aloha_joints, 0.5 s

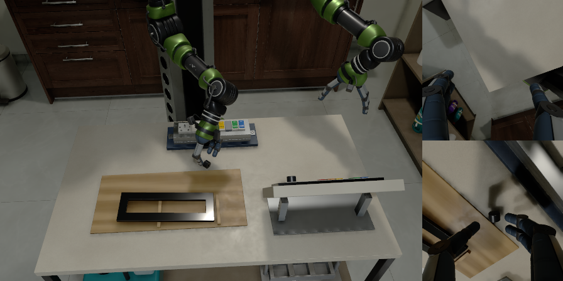R joints -1 5 83 -44 -75 -100, 519 -300 855, 3 -8 -100, -31 95 -9, 43, tips 0 -31 146, 12 29 147, -12 29 147. L joints -1 48 33 22 -115 35, 657 171 958, 0 0 -100, -86 -51 0, 126, tips 0 75 145, 12 -74 147, -12 -74 147. Torso joints 757. Base. Camera 1206 -717 1762, -59 37 -72, 55 83 -2
[-0.022, 0.831, 0.584, 0.381, -2.002, 0.610, 1.00, 0.000, 0.075, 0.145, 0.012, -0.074, 0.147, -0.012, -0.074, 0.147, -0.016, 0.079, 1.440, -0.770, -1.317, -1.751, 0.34, 0.000, -0.031, 0.146, 0.012, 0.029, 0.147, -0.012, 0.029, 0.147, 0.757, 0.000, 0.000, 0.000]

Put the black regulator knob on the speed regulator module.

[-0.022, 0.833, 0.578, 0.381, -1.999, 0.609, 1.00, 0.000, 0.075, 0.145, 0.012, -0.074, 0.147, -0.012, -0.074, 0.147, -0.016, 0.086, 1.386, -0.781, -1.287, -1.711, 0.28, 0.000, -0.026, 0.146, 0.012, 0.025, 0.147, -0.012, 0.025, 0.147, 0.757, 0.000, 0.000, 0.000]
